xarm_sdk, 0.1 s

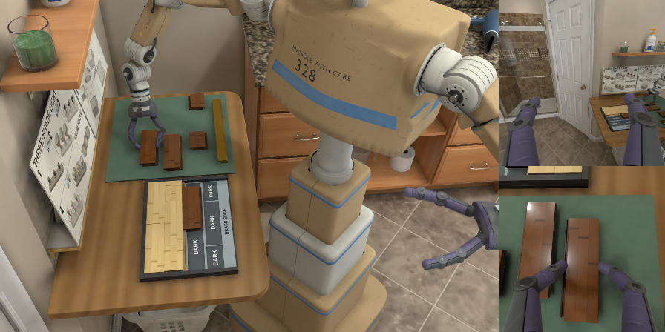R 265 -529 25, 24 34 -91, 73 -68 -6, 46, tips 0 -31 146, 0 32 147. L 371 376 467, 65 -76 -7, -76 -65 2, 126, tips 0 75 146, 0 -74 147. Base. Camera 952 498 1119, -54 -46 -71, -66 75 1
right.set_servo_cartesian([265.3, -528.6, 24.8, -176.3, -24.7, 45.9])
right.set_gripper_position(309)
right.move_thumb(0.0, -30.5, 146.4)
right.move_index(0.0, 31.9, 147.1)
left.set_servo_cartesian([370.6, 376.2, 467.1, 162.0, -85.7, -31.5])
left.set_gripper_position(850)
left.move_thumb(0.0, 74.6, 146.0)
left.move_index(0.0, -74.1, 146.5)
base.move(0.0, 0.0, 0.0)

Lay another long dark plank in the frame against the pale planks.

right.set_servo_cartesian([265.3, -528.6, 23.9, -176.3, -24.7, 45.9])
right.set_gripper_position(192)
right.move_thumb(0.0, -4.9, 137.6)
right.move_index(0.0, -5.2, 132.3)
left.set_servo_cartesian([370.7, 376.1, 467.2, 162.4, -85.8, -31.9])
